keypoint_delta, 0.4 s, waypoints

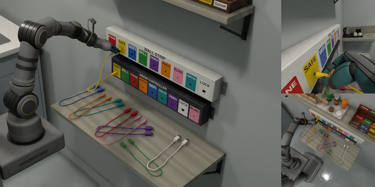R -80 859 1649, 59 62 52, 66 -1 -75, 2, tips 13 29 104, 13 49 105, 6 38 53. Base. Camera 1139, 2 55 83, 100 -3 0

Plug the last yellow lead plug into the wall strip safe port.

R506500505502499499496500506t503517494i503484493m500500500 B500500500
